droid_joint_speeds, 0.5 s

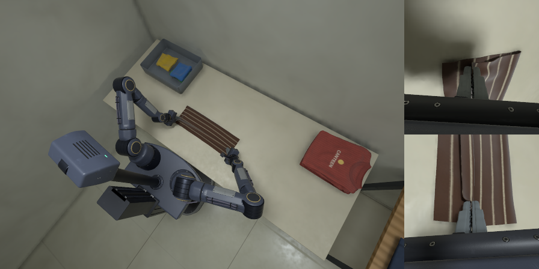R joints 67 61 34 115 -2 5 -151, 413 -239 26, 41 56 -72, 87 -1 49, 2. L joints 21 55 1 127 0 -32 61, 421 213 25, 48 -14 -87, 87 -1 48, 2. Torso joints 589. Base. Camera 151 -401 1341, 19 27 -94, 56 -82 -13

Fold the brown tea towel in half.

[-0.08, -0.11, -0.05, 0.09, 0.05, -0.07, 0.07, 0.67, -0.03, -0.05, -0.01, 0.04, 0.04, 0.04, -0.01, 0.64, 0.000, 0.000, 0.000, 0.000]
